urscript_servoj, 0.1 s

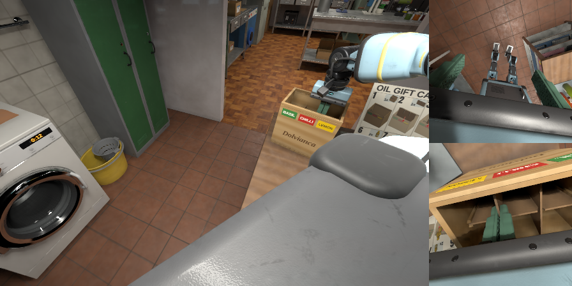R joints -19 107 3 72 -66 70 -128, 359 -686 1025, 0 -1 -100, 94 35 0, 2. L joints 137 22 -84 76 -59 116 -117, 414 122 1383, 0 0 -100, 0 -100 0, 110. Torso joints 508. Base. Head -33 44. Camera 94 -45 1437, 60 -39 -70, -54 -84 0
servoj([-0.3310, 1.8741, 0.0484, 1.2537, -1.1602, 1.2229, -2.2338]) # right
rq_move(251) # right
servoj([2.3844, 0.3867, -1.4706, 1.3226, -1.0324, 2.0176, -2.0488]) # left
rq_move(0) # left
set_torso([0.508])
set_base([0.000, 0.000, 0.0000])
set_head([-0.5752, 0.7684])

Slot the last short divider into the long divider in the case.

servoj([-0.3921, 1.8675, 0.0703, 1.2490, -1.1527, 1.1817, -2.2381]) # right
rq_move(255) # right
set_head([-0.5725, 0.7665])
